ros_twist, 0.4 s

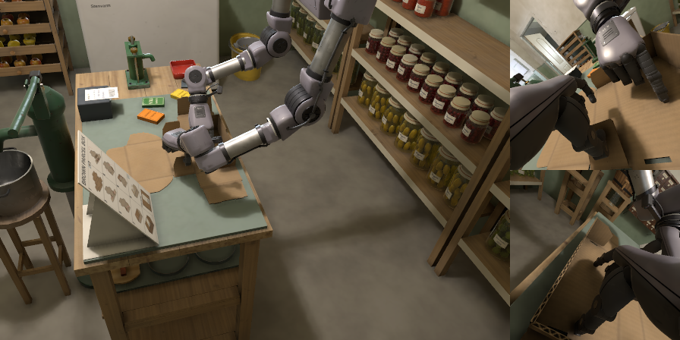R 346 -33 825, 0 1 -100, 5 100 1, 73, tips 14 -15 122, 26 104 124, 5 44 74, -11 40 66, -27 38 60. L 451 40 851, 8 -25 -97, -28 92 -26, 33, tips 15 -13 111, 24 -79 112, 5 -43 75, -11 -40 66, -27 -38 59. Base. Camera 589 1114 1726, -26 -71 -66, -95 30 6

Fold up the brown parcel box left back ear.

right_twist: {linear: {x: 0.000, y: 0.000, z: 0.000}, angular: {x: 0.00, y: 0.00, z: 0.00}}
right_gripper: {position: 0.059}
right_thumb: {thumb_x: 0.000, thumb_y: 0.000, thumb_z: 0.000}
right_index: {index_x: 0.000, index_y: 0.000, index_z: 0.000}
right_middle: {middle_x: 0.000, middle_y: 0.000, middle_z: 0.000}
right_ring: {ring_x: 0.000, ring_y: 0.000, ring_z: 0.000}
right_little: {little_x: 0.000, little_y: 0.000, little_z: 0.000}
left_twist: {linear: {x: 0.003, y: -0.032, z: -0.047}, angular: {x: 0.00, y: 0.00, z: 0.00}}
left_gripper: {position: 0.032}
left_thumb: {thumb_x: 0.000, thumb_y: 0.000, thumb_z: 0.000}
left_index: {index_x: 0.000, index_y: 0.000, index_z: 0.000}
left_middle: {middle_x: 0.000, middle_y: 0.000, middle_z: 0.000}
left_ring: {ring_x: 0.000, ring_y: 0.000, ring_z: 0.000}
left_little: {little_x: 0.000, little_y: 0.000, little_z: 0.000}
cmd_vel: {linear: {x: 0.000, y: 0.000}, angular: {z: 0.000}}
